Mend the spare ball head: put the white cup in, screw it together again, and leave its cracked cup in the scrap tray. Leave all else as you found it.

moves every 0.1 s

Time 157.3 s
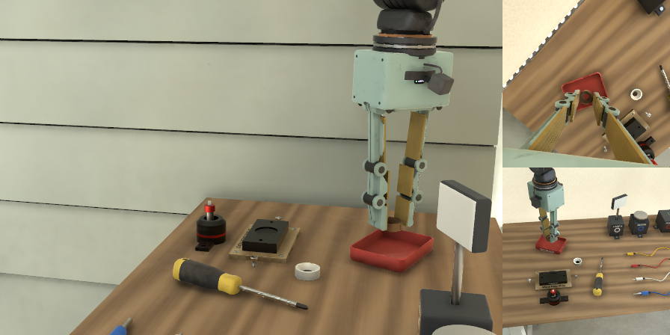C514 R556577485498600500410498456035e478425428

R506506499500495498500
R502504500500497498500
hold
hold
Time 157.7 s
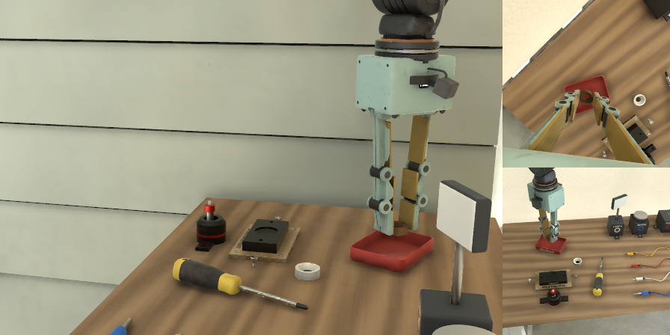C514 R557578484500600500412500452035e479426428

hold
R499505501500498500500
R500511502500495500500
R501517502500493500500
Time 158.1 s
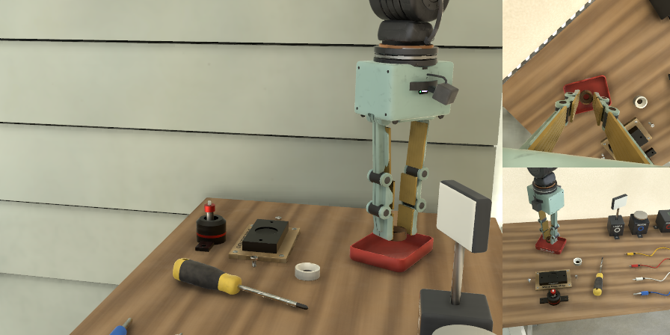C514 R557582485500600500415500448035e479427429

R501518502500493500500
R500513501
R500508500501499499513
hold
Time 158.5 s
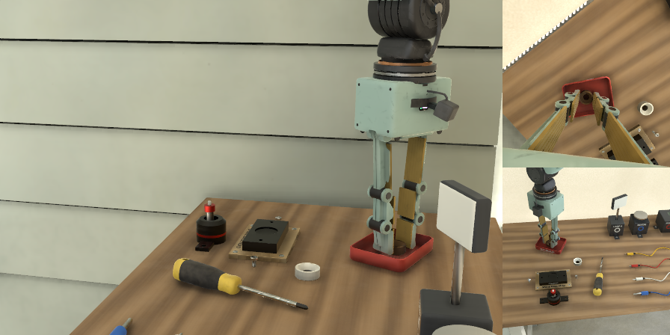C514 R557587485500600500417500444035e481431430

R500501500500500500500
hold
hold
hold
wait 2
